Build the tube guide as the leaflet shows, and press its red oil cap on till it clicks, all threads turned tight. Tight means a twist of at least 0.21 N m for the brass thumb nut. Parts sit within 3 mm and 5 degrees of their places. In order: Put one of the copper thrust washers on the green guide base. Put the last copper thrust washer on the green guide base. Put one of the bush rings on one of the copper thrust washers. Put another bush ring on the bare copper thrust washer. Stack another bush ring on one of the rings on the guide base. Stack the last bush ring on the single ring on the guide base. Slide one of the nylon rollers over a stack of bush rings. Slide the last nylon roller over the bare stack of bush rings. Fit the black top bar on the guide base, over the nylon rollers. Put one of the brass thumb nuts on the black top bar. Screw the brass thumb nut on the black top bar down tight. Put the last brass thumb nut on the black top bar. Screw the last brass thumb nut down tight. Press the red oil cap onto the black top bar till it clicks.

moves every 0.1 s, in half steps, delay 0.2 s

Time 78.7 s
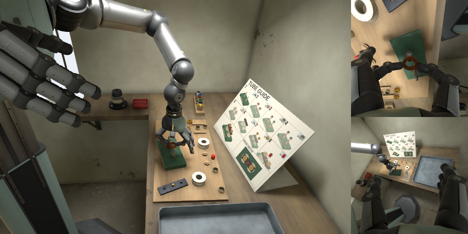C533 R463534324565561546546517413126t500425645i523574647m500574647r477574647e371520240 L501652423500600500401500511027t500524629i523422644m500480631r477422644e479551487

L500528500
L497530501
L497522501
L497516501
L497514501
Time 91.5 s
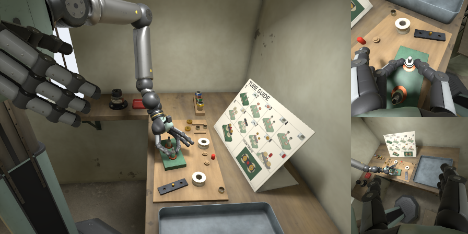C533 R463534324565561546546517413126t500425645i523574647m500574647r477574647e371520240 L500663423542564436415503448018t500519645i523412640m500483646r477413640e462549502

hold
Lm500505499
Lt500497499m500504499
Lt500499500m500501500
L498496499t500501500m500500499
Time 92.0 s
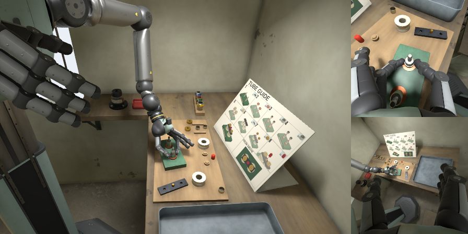C533 R463534324565561546546517413126t500425645i523574647m500574647r477574647e371520240 L500664423542564436415503448018t500519645i523412640m500482646r477413640e462549502

Lm500499500
L498496499t500501500
L497494501t500502500m500499500
L500490500t500504500m500497500
L504476495m500496500
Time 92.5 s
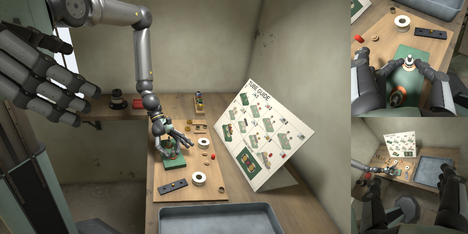C533 R463534324565561546546517413126t500425645i523574647m500574647r477574647e371520240 L500663423542564436415503448021t500520645i523412640m500481646r477413640e462549502

L513458486500498500500t500504500i500494496m500497500r500494497
L535456466500492500500i500490493m500498500r500490494
L560466446500486500500i500488492r500489492
L573480432500482500500i500491493e521530479
L576492429500478500500i500494495e524546471
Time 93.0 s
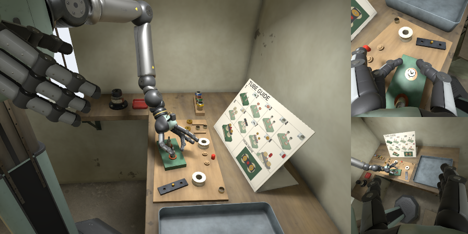C533 R463534324565561546546517413126t500425645i523574647m500574647r477574647e371520240 L508655417545564438418503443029t500525645i523404635m500477646r477404635e463546502

L576496429500476500500i500496497e527554464
L574498435500474500500r500497498
L575496431501474498500
L574500430500476500500r500496497
L571510436500478500500r500495496
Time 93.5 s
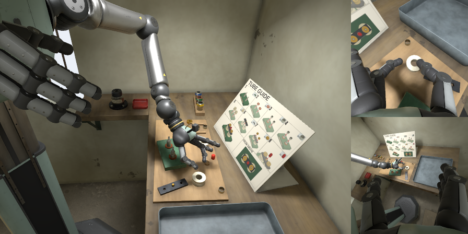C533 R463534324565561546546517413126t500425645i523574647m500574647r477574647e371520240 L530654398558564450433503426030t500525645i523398629m500477646r477402634e470560492

L563522443500482500500
L541534459500486500500
L520538480501492498500e508536458
L504524495501496498500
hold
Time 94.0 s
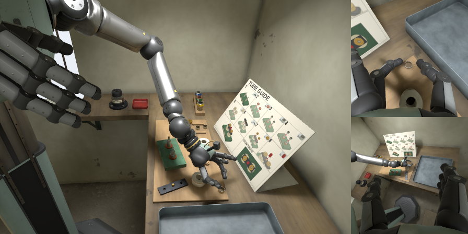C533 R463534323565561546546517413126t500425645i523574647m500574647r477574647e371520240 L544662385565564459444503417030t500525645i523398629m500477646r477398630e475574477

hold
hold
hold
hold
L499518502
L501534503
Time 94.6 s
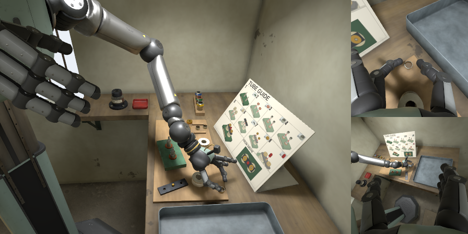C533 R463534324565561546546517413126t500425645i523574647m500574647r477574647e371520240 L544662385565564460445503416030t500525645i523398629m500477646r477398629e475574477

L501534503
L499524502
L497514501502500501500
hold
Lm500499500
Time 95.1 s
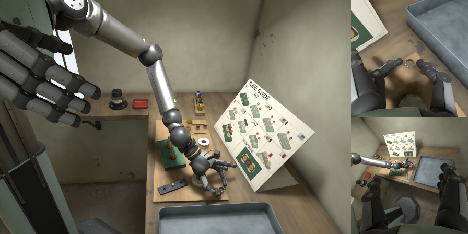C533 R463534324565561546546517413126t500425645i523574647m500574647r477574647e371520240 L545670386565564460445503417030t500525645i523398629m500477646r477398629e474578473

hold
Lt500501500
hold
Lt500497500m500503500
Lt500495500m500504500
hold
Lt500495500m500504500
Lt500495500m500504500
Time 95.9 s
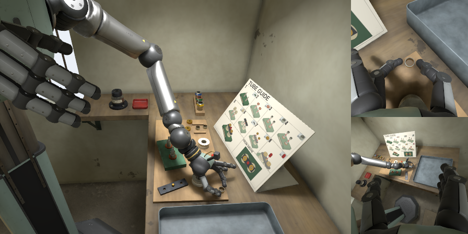C533 R463534324565561546546517413126t500425645i523574647m500574647r477574647e371520240 L545670385565565460445504417026t500523645i523398629m500479646r477398629e474578473

Lt500495500m500504500
Lt500495500m500504500
Lt500498499m500503499
Lt500495498i500502502m500508497r500503502
Lt500492497i500506505m500513495r500506505
L497494501t500494498m500508497r500506505
L497484501t500495498i500507505m500506498r500506505
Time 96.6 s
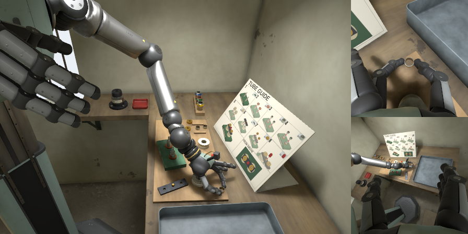C533 R463534324565561546546517413126t500425645i523574647m500574647r477574647e371520240 L545670386565565460445504417018t500519645i523398630m500483646r477399631e474578473

L498466499t500497499i500506505m500504499r500506505
L500444500i500506504r500506505
L495424506i500505504r500504502
L484410515500498500500i500500499r500499499
L470420532500496500500m500506498r500498499
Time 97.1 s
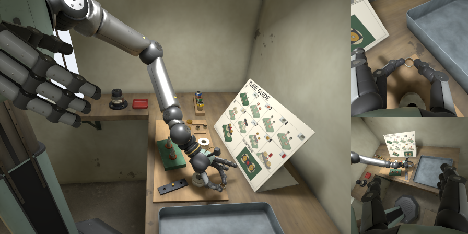C533 R463534324565561546546517413126t500425645i523574647m500574647r477574647e371520240 L545661386565565460445504417018t500518645i523407638m500482646r477408638e475573479

L450446552498494499500t500496498i500496497m500507497r500503502
L436472568498494499500t500495498i500498498m500508497
L428488575500494500500t500494498i500499499m500509497
L429498578500494500500t500493498m500510497r500505503
L430500576500494500500t500492497i500499499m500511496r500505503
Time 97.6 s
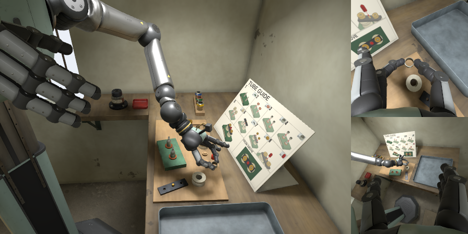C533 R463534324565561546546517413126t500425645i523574647m500574647r477574647e371520240 L533646398567564463449503414018t500518645i523411640m500483646r477411640e469559493

L428500575500494500500r500505503
L429500573498494499500t500492497i500497498m500512496r500504502
L428500575499494497500
L428500577501494498500
L428500575i500497498r500502501
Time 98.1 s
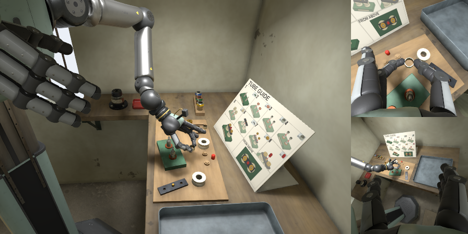C533 R463534324565561546546517413126t500425645i523574647m500574647r477574647e371520240 L514646419569564466454503411017t500518645i523415642m500483646r477417643e463548502

L432502572500496500500
L441506561500496500500
L457514546
L475514526501498498500t500493498m500510497r500502501
L489508510t500496499i500497498m500506498r500501500
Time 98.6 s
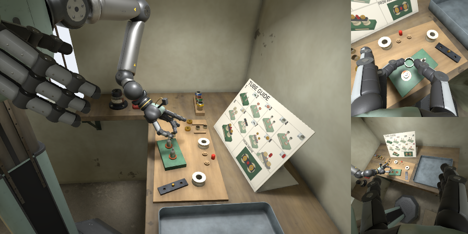C533 R463534324565561546546517413126t500425645i523574647m500574647r477574647e371520240 L497647438570565469457503410017t500518645i523414642m500483646r477419644e459542505

Lt500497499i500495496m500505498r500498499
Li500493495r500495497
Lr500494497
L496500498i500493495r500495497
L494504495
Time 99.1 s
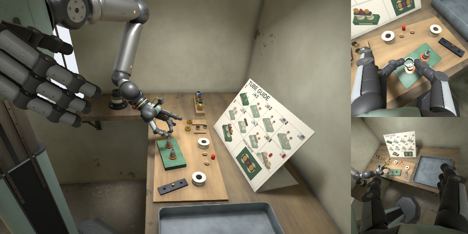C533 R463534324565561546546517413126t500425645i523574647m500574647r477574647e371520240 L495649440570564470457504410018t500518645i523413641m500482646r477417643e459544505

L494514493
L495528496i500495496m500506499r500498499
L498532499
L498526499
L498518499e505516494
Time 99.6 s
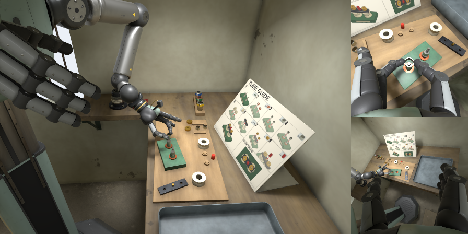C533 R463534324565561546546517413126t500425645i523574647m500574647r477574647e371520240 L494654439570564470457504410018t500518645i523410639m500482646r477413640e458549504

L498514499
L498514499
L496522500
L497526501
L497524501
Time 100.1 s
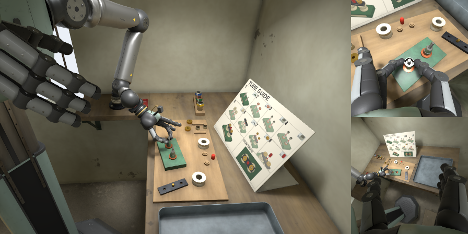C533 R463534324565561546546517413126t500425645i523574647m500574647r477574647e371520240 L494659439570564470457504410018t500518645i523410639m500482647r477412640e458554502

L497518501
hold
hold
hold
L498498499t500498500i500497498m500503499
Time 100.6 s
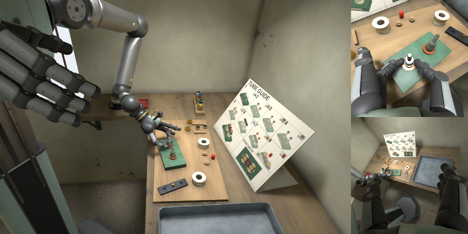C533 R463534324565561546546517413126t500425645i523574647m500574647r477574647e371520240 L494664439570564469457504410018t500518645i523410639m500482647r477412640e458557502

L498496499t500499500i500499500m500501500
Lt500501500m500499500
L497496501
Lt500502500i500501501m500499500
L498490499i500502501m500499500
L498472499498498499500t500505500i500501501m500495500r500499499
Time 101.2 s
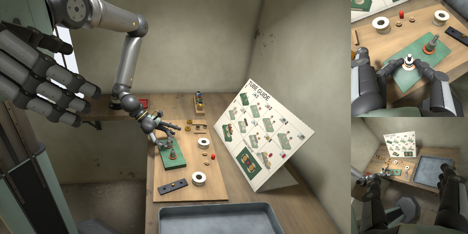C533 R463534324565561546546517413126t500425645i523574647m500574647r477574647e371520240 L494663439570564470457504410021t500519645i523410639m500481647r477412640e458557502

L501450503499494497500t500505500i500493495m500496500r500493495
L510432516496478494500i500489492r500489492
L528424530494460489500i500490492r500489492
L546444549495446487500i500492494r500491493
L559476564497440488500
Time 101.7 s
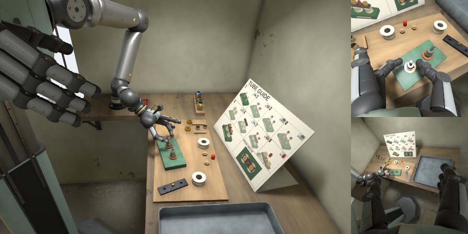C533 R463534324565561546546517413126t500425645i523574647m500574647r477574647e371520240 L496652442575562477468503405030t500524645i523404635m500477647r477405635e458551503

L565494569499436493500i500496496
L563498564499438497500
L543498541498456499500r500499499
L520500523499476502500
L509498513499488502500
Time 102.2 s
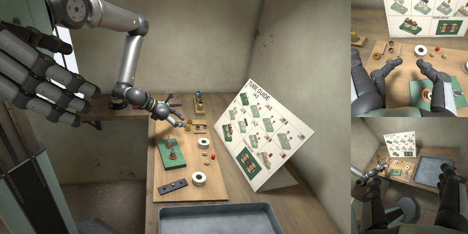C533 R463534324565561546546517413126t500425645i523574647m500574647r477574647e371520240 L512646459581556519522501402031t500525645i523398629m500477647r477398630e459558501

L508496510499490502500
L507498508499490502500
L509498509499490502500
L509498509499490502500
L508498510499490502500
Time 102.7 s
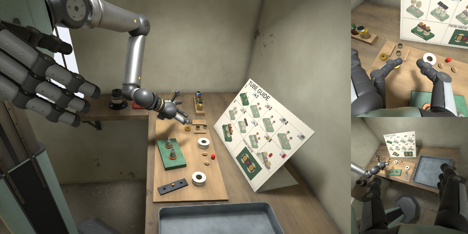C533 R463534324565561546546517413126t500425645i523574647m500574647r477574647e371520240 L516646462577558528533501406031t500525645i523398629m500477647r477398629e460556501

L507498510498490504500
L506500505498492504500
L507502499498492504500e481508507
L507500503499490502500e461524513
L504498515499488502500e450524517
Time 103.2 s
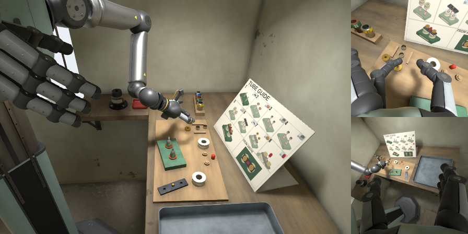C533 R463534324565561546546517413126t500425645i523574647m500574647r477574647e371520240 L519646465573560534542501409031t500525645i523398629m500477647r477398629e459554502

L510496511497488503500e442532515
L514496517497486503500e429538516
L516496523498486504500e428546509
L518496524498486504500e432548500
L518498519496486505500e442550491
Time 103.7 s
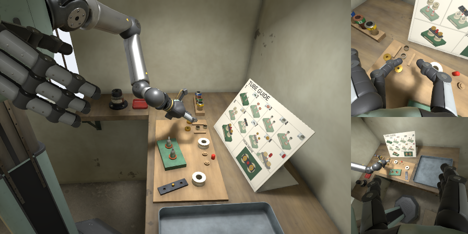C533 R463534324565561546546517413126t500425645i523574647m500574647r477574647e371520240 L522647468566563541552501415031t500525645i523398629m500477647r477398629e443564505

L516498518496486505500e452550485
L515498516496486505500
L515500516496486505500
L521520521492476507500
L528552530483460512500e478620400
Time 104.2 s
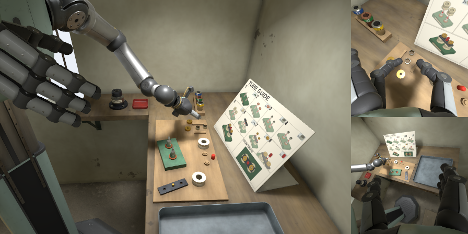C533 R463534324565561546546517413126t500425645i523574647m500574647r477574647e371520240 L526647473557568547563501422031t500525645i523398629m500477647r477398629e429578501

L523568522483460514500e492614387
L508562506486474511500e508572416
L502536501494486504500e508530458
L497514501e505510485
Le503500497
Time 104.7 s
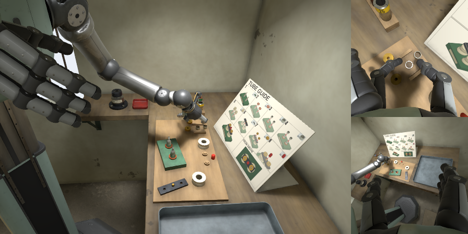C533 R464534324565561546546517413126t500425645i523574647m500574647r477574647e371520240 L531662478535579551582500442031t500525645i523398629m500477647r477398629e427600479

L496498500500500500500
hold
L499510497500492500500
L499526493500482500500
L499530493500478500500
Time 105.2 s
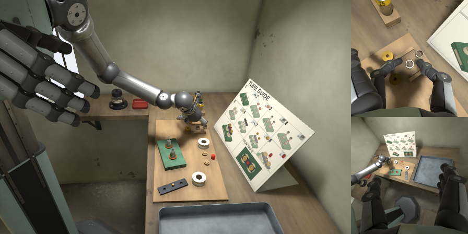C533 R463534324565561546546517413126t500425645i523574647m500574647r477574647e371520240 L530663478534579551583500444031t500525645i523398629m500477647r477398629e429600478

L499524497500482500500e525512474
L498516499500490500500
hold
hold
hold
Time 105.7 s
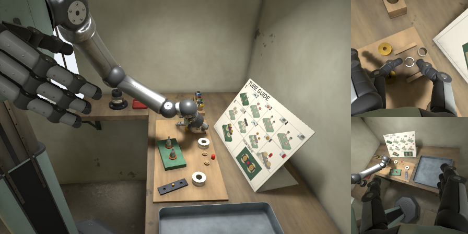C533 R463534324565561546546517413126t500425645i523574647m500574647r477574647e371520240 L530669477527579556590500457030t500525645i523398629m500477647r477398629e434602474

hold
hold
Lt500498500m500503500
Lt500495500m500506500
hold
Lt500495500m500506500
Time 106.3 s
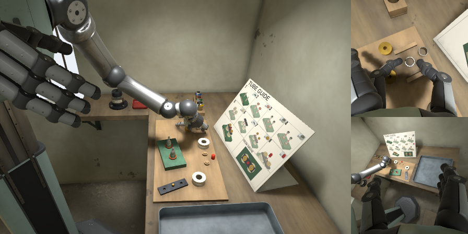C533 R463534324565561546546517413126t500425645i523574647m500574647r477574647e371520240 L530669477527579556590500457028t500524645i523398629m500479647r477398629e434602474

Lt500494500m500506500
Lm500506500
Lt500498499m500503499
Lt500496498i500502502m500507497r500502502
Lt500492497i500505504m500512495r500506505
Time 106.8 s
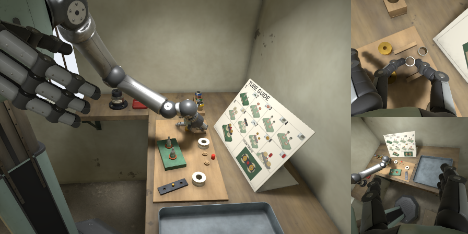C533 R463534324565561546546517413126t500425645i523574647m500574647r477574647e371520240 L530669477527579556590500457019t500520646i523398629m500484648r477398629e434602474

Lt500490496i500506505m500513494
L497498501i500506505r500506505
L497488501i500506505m500513495r500506505
L499474502t500492498i500507505m500511496r500506505
L499452502500504500500t500493498i500507505m500510497r500507505e498494508
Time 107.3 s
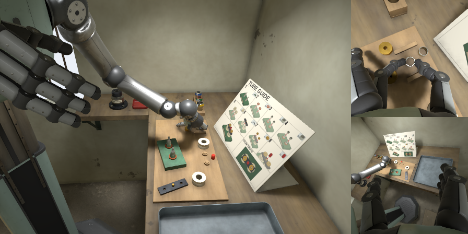C533 R463534324565561546546517413126t500425645i523574647m500574647r477574647e371520240 L530668477527579556590500457017t500520645i523404635m500485646r477404634e434602474

L496430500500510500500t500496499i500507504m500506498r500506504e494490517
L486416492500518500500i500507504m500507498r500503502
L475412478500528500500t500495499m500509497r500503501
L452434456500536500500t500494498i500505503m500510496r500503502
L434462437500538500500t500493498i500505503m500511496r500504502
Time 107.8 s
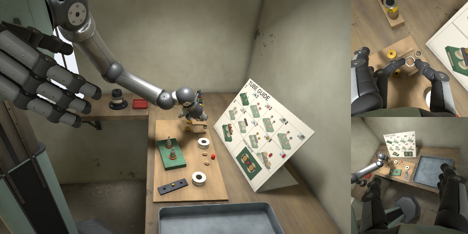C533 R463534324565561546546517413126t500425645i523574647m500574647r477574647e371520240 L528650475534579551583500445018t500520645i523414641m500484647r477411640e429598481

L428484427500540500500t500492497i500506503m500512495r500506503
L428496427501540498500t500491497m500513495
L427500425501540498500r500505503
L431500429500536500500i500502501r500505502
L451500449499526502500
